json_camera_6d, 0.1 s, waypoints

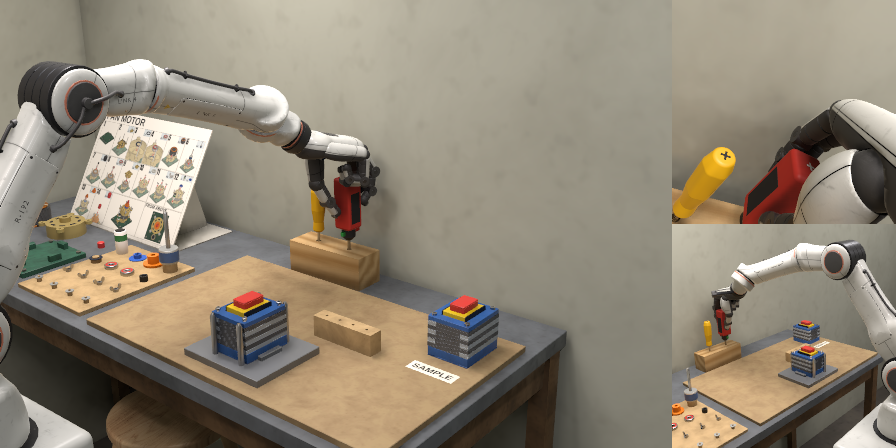R 23 -45 1707, 24 86 46, 80 -44 40, 39, tips 22 36 176, 34 92 178, 9 99 177, -14 58 82, -31 58 73. Base. Camera 1496, -2 -94 -33
{"arm": {"position": [0.023, -0.045, 1.707], "rotation": [-0.545, -0.268, 0.794, 0.802, -0.441, 0.402], "gripper": 0.039, "thumb": [0.022, 0.036, 0.176], "index": [0.034, 0.092, 0.178], "middle": [0.009, 0.099, 0.177], "ring": [-0.014, 0.058, 0.082], "little": [-0.031, 0.058, 0.073]}, "base": [0.000, 0.000, 0.000]}

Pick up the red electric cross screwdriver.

{"arm": {"position": [0.024, -0.045, 1.707], "rotation": [-0.537, -0.269, 0.800, 0.806, -0.444, 0.392], "gripper": 0.024, "thumb": [0.026, 0.084, 0.158], "index": [0.030, 0.068, 0.170], "middle": [0.008, 0.078, 0.170], "ring": [-0.015, 0.060, 0.080], "little": [-0.030, 0.059, 0.073]}, "base": [0.000, 0.000, 0.000]}
